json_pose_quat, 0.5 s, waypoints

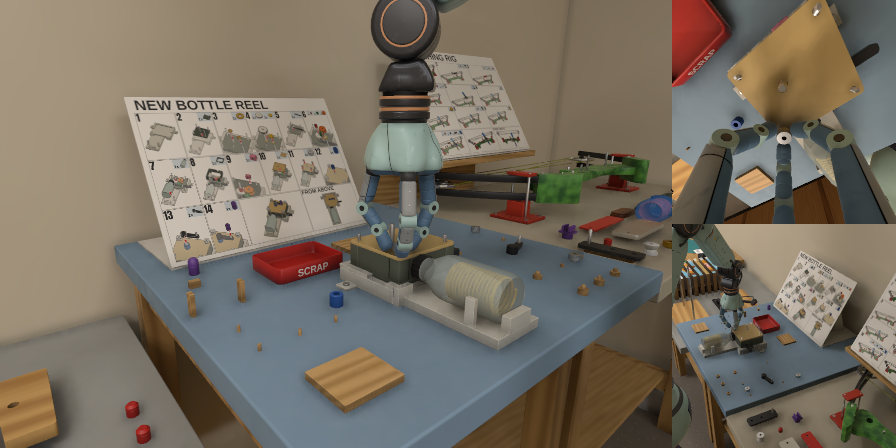R 344 234 78, 0 1 -100, -91 -41 0, 19, tips 0 -18 146, 15 9 146, -15 9 147. Base. Camera -22 610 243, 77 -58 -26, -60 -80 -1
{"arm": {"position": [0.344, 0.234, 0.078], "rotation": [0.003, -0.840, 0.542, 0.002], "gripper": 0.019, "thumb": [0.000, -0.018, 0.146], "index": [0.015, 0.009, 0.146], "middle": [-0.015, 0.009, 0.147]}, "base": [0.000, 0.000, 0.000]}

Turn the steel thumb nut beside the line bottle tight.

{"arm": {"position": [0.344, 0.233, 0.078], "rotation": [0.003, -0.851, 0.525, 0.001], "gripper": 0.000, "thumb": [0.000, -0.013, 0.146], "index": [0.011, 0.007, 0.146], "middle": [-0.010, 0.006, 0.147]}}
